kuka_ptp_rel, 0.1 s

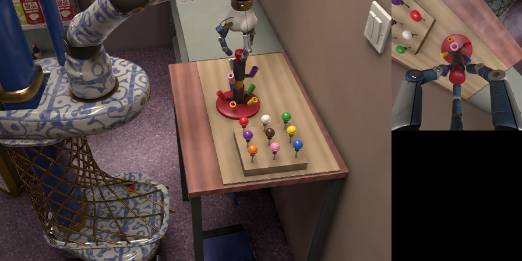R joints 51 48 81 96 -48 80 -69, 520 -2 220, 0 1 -100, -27 96 1, 44, tips 0 -29 146, 26 15 146, -27 15 147. Torso joints 542. Base. Camera 390 -1074 916, -1 73 -69, 100 -2 -4

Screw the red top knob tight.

PTP_REL {A1 0.05, A2 -0.21, A3 0.19, A4 -0.26, A5 0.24, A6 0.32, A7 -0.16}
GRIP(44.3)
